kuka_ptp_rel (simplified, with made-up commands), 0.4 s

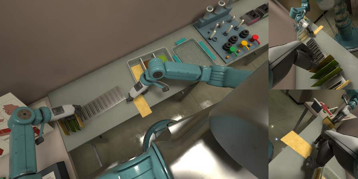R joints 42 0 -62 90 48 -74 -28, 348 132 26, 0 -1 -100, -7 100 -1, 35, tips 15 12 112, 16 82 112, 6 43 74. L joints 9 76 -10 89 114 -77 -88, 371 446 88, 0 -1 -100, -14 99 -1, 14, tips 15 -33 125, 21 -61 126, 4 -61 125. Torso joints 310. Base. Camera 134 204 786, 32 -9 -94, -40 -91 -5

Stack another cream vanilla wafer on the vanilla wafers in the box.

R: PTP_REL {A1 -0.06, A2 0.01, A3 -0.03, A4 -0.13, A5 -0.02, A6 0.14, A7 -0.11}
R: GRIP(35.5)
L: PTP_REL {A1 0.27, A2 -0.45, A3 -0.27, A4 -0.50, A5 -0.35, A6 -0.12, A7 -0.33}
L: GRIP(13.9)
